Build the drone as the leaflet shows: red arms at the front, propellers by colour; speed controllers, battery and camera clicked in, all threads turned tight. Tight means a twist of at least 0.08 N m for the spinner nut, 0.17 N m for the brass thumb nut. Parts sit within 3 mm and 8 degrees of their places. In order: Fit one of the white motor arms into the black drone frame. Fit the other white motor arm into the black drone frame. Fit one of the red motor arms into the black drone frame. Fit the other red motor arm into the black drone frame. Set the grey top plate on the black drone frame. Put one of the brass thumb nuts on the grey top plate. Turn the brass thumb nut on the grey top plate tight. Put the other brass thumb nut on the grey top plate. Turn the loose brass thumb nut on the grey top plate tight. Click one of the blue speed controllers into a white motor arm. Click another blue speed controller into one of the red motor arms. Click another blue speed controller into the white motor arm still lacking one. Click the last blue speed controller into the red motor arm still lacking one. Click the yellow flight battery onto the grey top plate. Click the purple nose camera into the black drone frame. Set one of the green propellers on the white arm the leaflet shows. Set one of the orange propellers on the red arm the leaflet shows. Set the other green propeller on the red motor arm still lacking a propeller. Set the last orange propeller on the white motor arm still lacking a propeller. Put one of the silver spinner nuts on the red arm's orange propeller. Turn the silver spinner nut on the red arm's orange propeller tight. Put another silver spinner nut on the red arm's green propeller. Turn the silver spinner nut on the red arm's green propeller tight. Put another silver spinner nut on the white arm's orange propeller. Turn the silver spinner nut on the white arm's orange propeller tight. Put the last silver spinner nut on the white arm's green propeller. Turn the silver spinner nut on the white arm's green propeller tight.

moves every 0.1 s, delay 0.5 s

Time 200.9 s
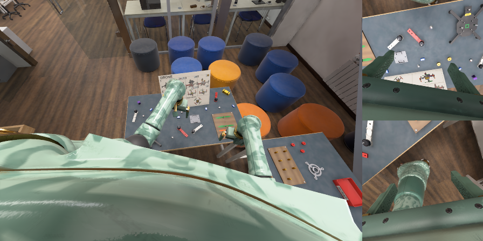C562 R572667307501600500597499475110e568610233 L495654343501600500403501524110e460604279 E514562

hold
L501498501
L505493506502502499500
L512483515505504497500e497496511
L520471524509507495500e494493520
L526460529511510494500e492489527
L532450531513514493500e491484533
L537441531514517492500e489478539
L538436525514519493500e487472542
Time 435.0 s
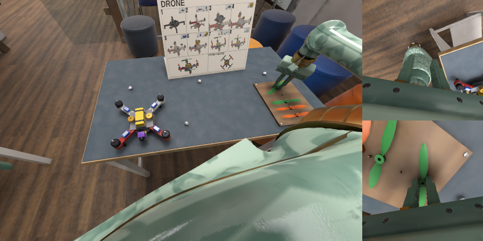C560 R614604357500600500421500562014e627547285 L394574256501600500541499591033e371536191 E471560

R446492490499496501500e494493517
R446494490499496501500e492490521
R445496489500497500500
R444496489500497500500
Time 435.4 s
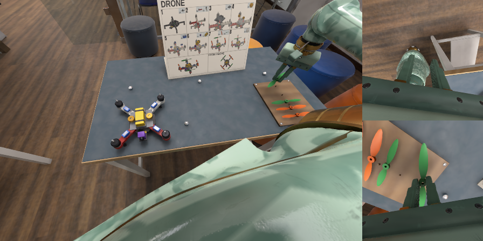C560 R603590355500600501420499559014e628544286 L379580249501600500524500597033e374534177 E471560

R445496489500497501500 L500500499
R445496490499497501500
R446496490499497501500
R445496490500496501500e472480535
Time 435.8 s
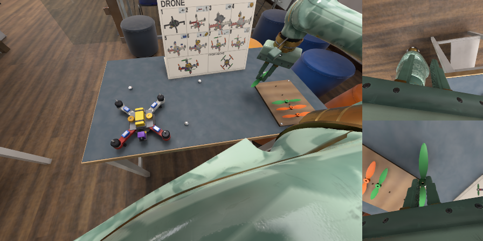C560 R581587351501600501417500555014e626540293 L378580248500600500523500597033e374534176 E471560

R445496489500496501500e468479534
R446495489500497501500e464479533
R445495490500497501500e459480531
R445496490500497501500
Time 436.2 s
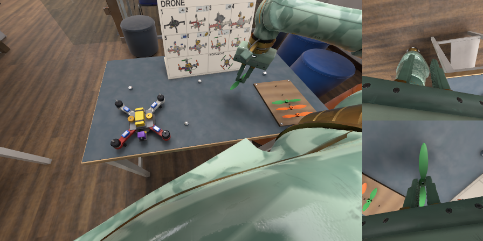C560 R558585347501600501414500551014e619533305 L378580248500600500523500597033e374534176 E471560

R446496490500497501500
R446496490500497501500
R445495490500497501500
R445496490500497500500
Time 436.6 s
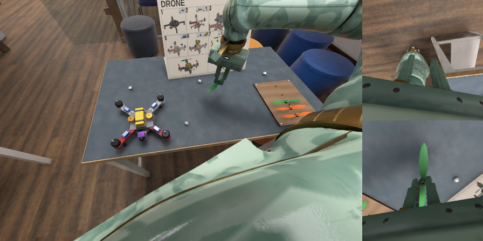C560 R535583343501600501412500547014e606525319 L378580248500600500523500597033e375534176 E471560

R445496490500497501500
R445496490500496501500
R446495490500496501500e447491503
R445495490501497501500
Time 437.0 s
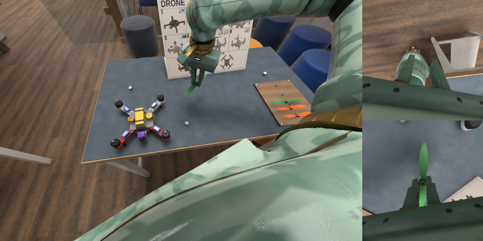C560 R512582339501600501410500543014e586518330 L378580248500600500523500597033e374534176 E471560

R445495491501497501500
R445496491500497501500
R445497491500497501500
R446498491501497501500
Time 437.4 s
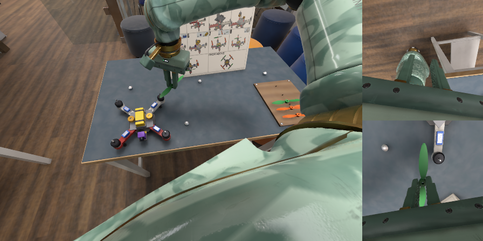C560 R489580334501600501408500538014e563514336 L378580248500600500523500597033e375534176 E471560

R445500490501497501500
R448504491501497501500
R457512493500497501500
R470517496
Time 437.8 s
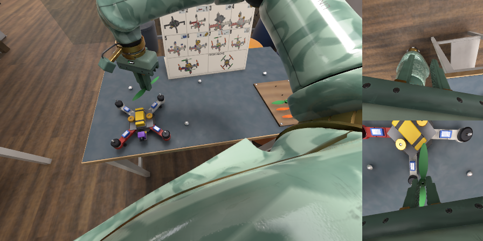C560 R466578331501600501406500534014e540513334 L378580248500600500523500597033e375534176 E471560

R485513498
R495505500501500501500
hold
hold
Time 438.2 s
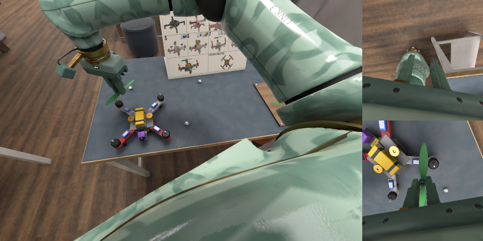C560 R444579327501600501404500530014e518516328 L378580248500600500523500597033e375534176 E471560

hold
R501501501500502500500
R501504501500503500500
R500505500500504500500
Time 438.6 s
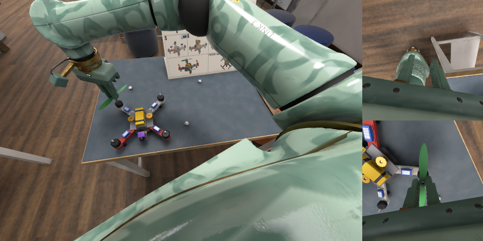C560 R438584326500600501404500528014e510521324 L378580248500600500523500597033e375534176 E471560

R500505500500504500500
R500505500
R501506500e500501500
R501506500
R500505500
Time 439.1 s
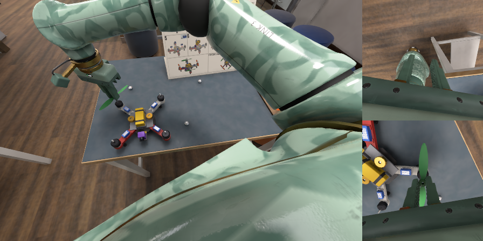C560 R438585326500600502405500531014e510521324 L378580248500600500523500597033e375534176 E471560

R500505500
R500506500
R501505500
R501505500
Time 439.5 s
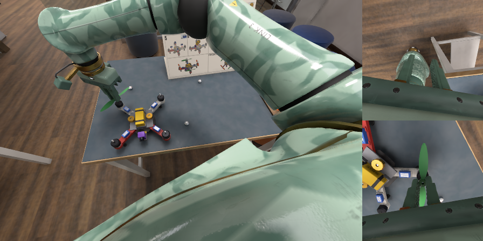C560 R438588326500600502406500534014e510522324 L378580248500600500523500597033e375534176 E471560

R501506500
R501506500
R501505500
R501506500500500500500
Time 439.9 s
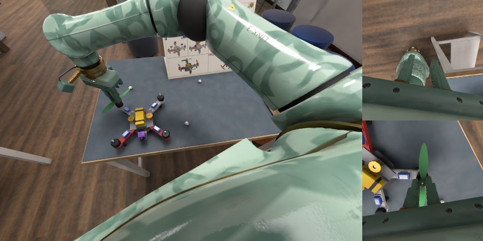C560 R438590326500600501406500534014e510524324 L378580248500600500523500597033e375534176 E471560

hold
R500500500
hold
hold
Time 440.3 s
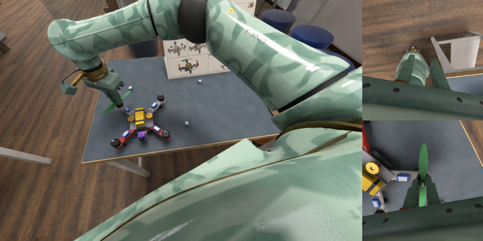C560 R438592326500600501406499534014e510525324 L378580248500600500523500597033e375534176 E471560

hold
hold
hold
R501500500500500500513
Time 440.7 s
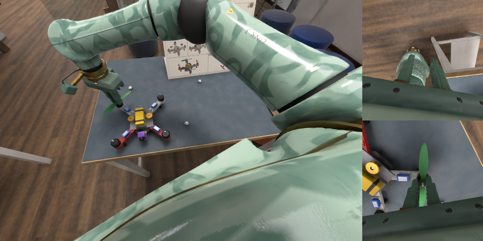C560 R438592326500600501406499534014e510525324 L378580248500600500523500597033e375534176 E471560

hold
hold
hold
R501492500
R504477500500501500500
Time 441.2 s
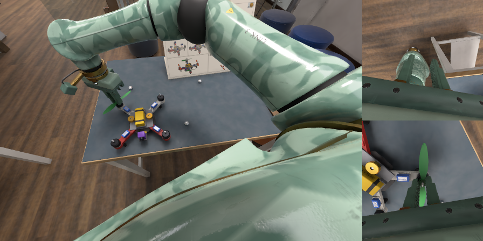C560 R438592326500600501406499534016e510525324 L378580248500600500523500597033e375534176 E471560

R516466501500504500500
R536465502500507500500
R554473503500510500500
R564484505500511500500e560477519
R568494505499511499500e563482516
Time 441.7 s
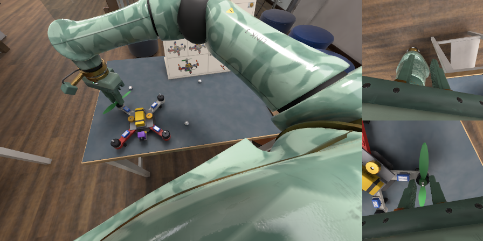C560 R439591326500600501406499534027e510525324 L378580248500600500523500597033e375534176 E471560

R569499504499511499500e566487510
R570500504499511499500
R570501504499511499500
R570501504499511499500
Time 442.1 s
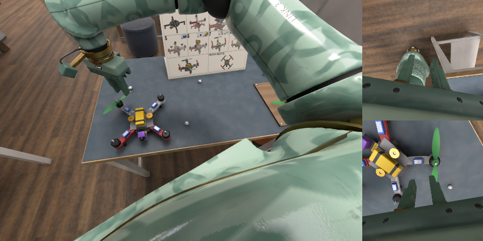C560 R452578327499600502409498542027e524514330 L378580248500600500523500597033e375534176 E471560

R570501504499512499500
R570501504500512498500
R570501504500511498500
R569501504500511499500
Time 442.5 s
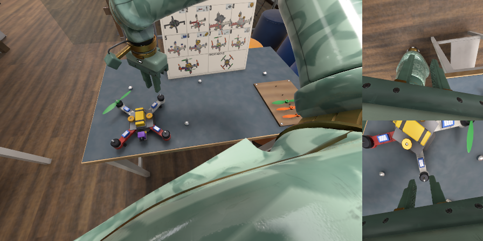C560 R480576329498600502417498556027e552508334 L378580248501600500523500597033e375534176 E471560

R570501504499511499500
R570502502499511499500
R569502500500511499500
R569502498500512498500
